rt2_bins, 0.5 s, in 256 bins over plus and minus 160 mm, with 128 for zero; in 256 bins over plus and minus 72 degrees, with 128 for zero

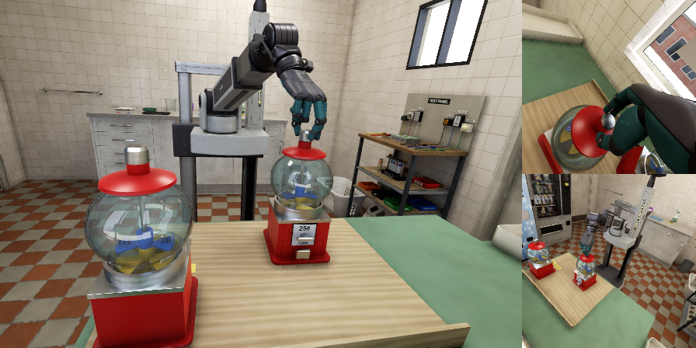R 677 186 312, -1 0 -100, 92 38 -1, 37, tips 15 21 122, 24 74 123, 6 73 123, -9 29 76, -18 31 68. Base. Camera 1234 -17 401, -93 17 -32, 16 98 6

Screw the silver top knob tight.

0 129 128 128 129 128 207 153 128 128 128 128 128 128 128 128 128 128 129 130 128 129 129 128 128 128
